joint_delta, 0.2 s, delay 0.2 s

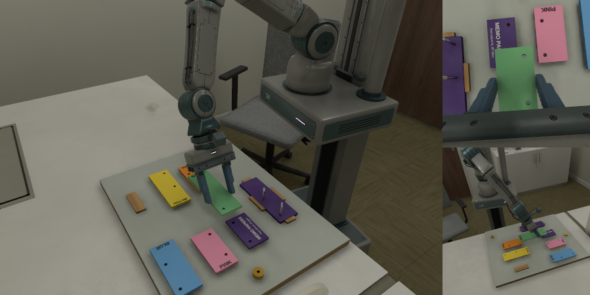R joints 4 52 34 106 1 22 98, 506 283 92, -6 44 -89, 99 15 1, 57. Torso joints 548. Base. Camera 754 865 645, -33 -77 -55, -92 40 0

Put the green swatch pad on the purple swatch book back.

R465465504567524449527492 B500500500
